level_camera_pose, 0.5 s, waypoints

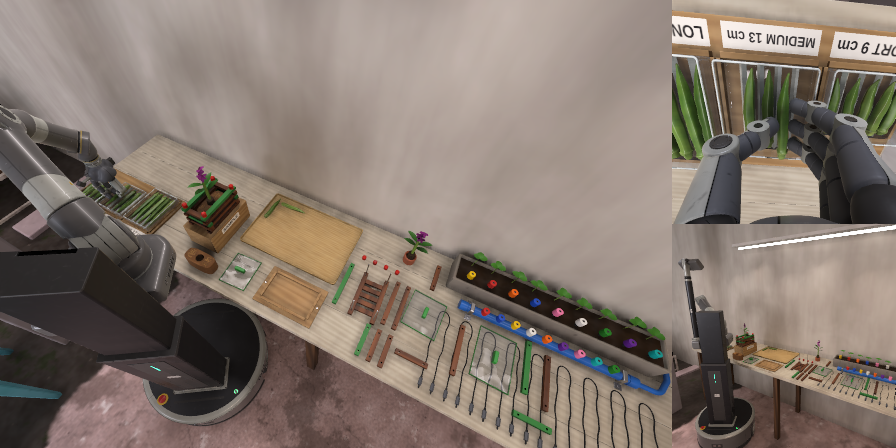R -912 1077 906, 0 100 0, -91 0 41, 11, tips 0 -19 176, 30 15 178, 0 15 178, -30 16 178. Base. Camera 1139, 5 81 58, 100 -6 0
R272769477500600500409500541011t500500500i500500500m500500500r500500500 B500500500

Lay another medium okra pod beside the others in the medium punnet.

R272770477500600500409500541000t500506498i500498500m500497499r500497499
